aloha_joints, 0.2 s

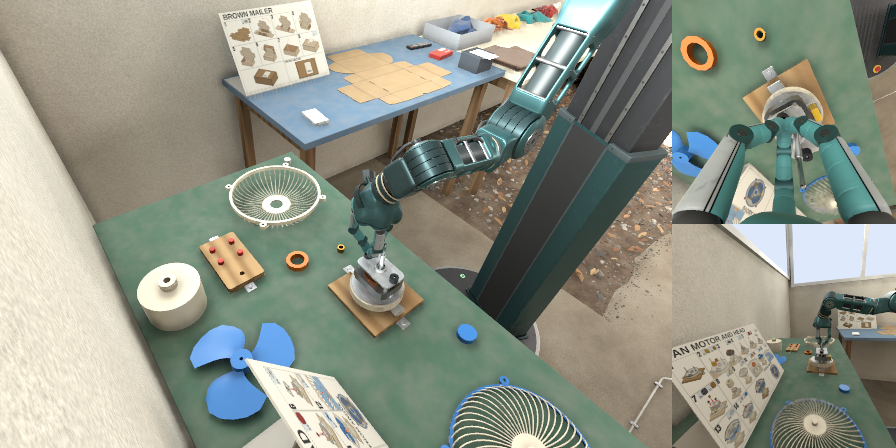R joints -24 21 81 -34 -82 -121, 519 127 907, -1 0 -100, -81 59 1, 0, tips 0 -6 153, 6 4 153, -6 4 153. Torso joints 786. Base. Camera 749 612 1479, -21 -69 -69, -97 25 5
[-0.414, 0.373, 1.415, -0.594, -1.426, -2.120, 0.00, 0.000, -0.006, 0.153, 0.006, 0.004, 0.153, -0.006, 0.004, 0.153, 0.786, 0.000, 0.000, 0.000]

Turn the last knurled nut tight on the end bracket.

[-0.429, 0.433, 1.270, -0.674, -1.539, -1.830, 0.01, 0.000, 0.006, 0.146, -0.010, -0.005, 0.142, 0.010, -0.005, 0.142, 0.786, 0.000, 0.000, 0.000]
